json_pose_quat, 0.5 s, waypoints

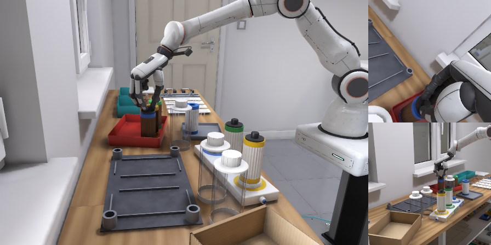R 720 -315 159, 0 0 -100, 99 13 0, 12, tips 22 47 176, 33 81 177, 9 81 178, -14 58 85, -31 57 77. Base. Camera 1004 760 484, -35 -87 -33, -93 37 3
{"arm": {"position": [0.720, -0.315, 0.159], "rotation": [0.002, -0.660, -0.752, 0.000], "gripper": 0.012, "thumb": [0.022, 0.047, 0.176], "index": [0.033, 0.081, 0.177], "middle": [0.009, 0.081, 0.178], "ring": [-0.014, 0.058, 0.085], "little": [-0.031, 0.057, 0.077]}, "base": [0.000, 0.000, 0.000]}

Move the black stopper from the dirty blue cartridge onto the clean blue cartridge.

{"arm": {"position": [0.720, -0.315, 0.165], "rotation": [0.004, -0.660, -0.751, -0.002], "gripper": 0.000, "thumb": [0.022, 0.067, 0.170], "index": [0.032, 0.074, 0.175], "middle": [0.008, 0.068, 0.173], "ring": [-0.014, 0.060, 0.080], "little": [-0.030, 0.059, 0.074]}}
